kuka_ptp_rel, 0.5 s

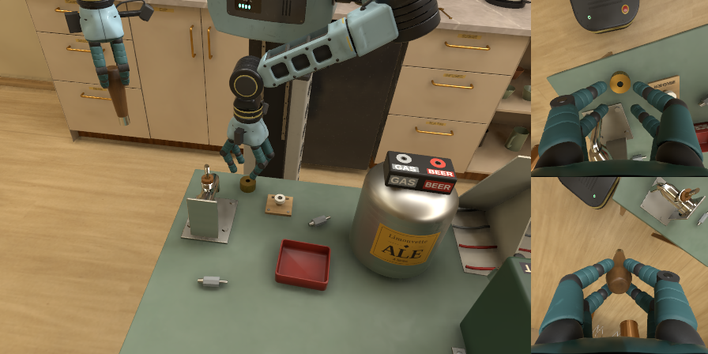R joints 94 48 -77 100 -84 105 -165, 475 -204 1107, 0 0 -100, 78 62 0, 11, tips 19 -14 130, 19 13 130, -19 12 130, -19 -13 130. L joints 99 19 -121 105 -89 61 163, 400 40 889, 0 0 -100, 18 98 0, 33, tips 19 25 131, 19 -24 131, -19 -24 131, -19 24 131. Torso joints 739. Camera 1074 232 1464, -74 -16 -65, -25 97 4

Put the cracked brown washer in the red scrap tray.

R: GRIP(0.3)
L: PTP_REL {A1 5.21, A2 -2.98, A3 8.01, A4 -13.18, A5 11.27, A6 10.72, A7 -1.25}
L: GRIP(34.8)
L: SET_middle({middle_x 0.0, middle_y -1.0, middle_z 0.1})
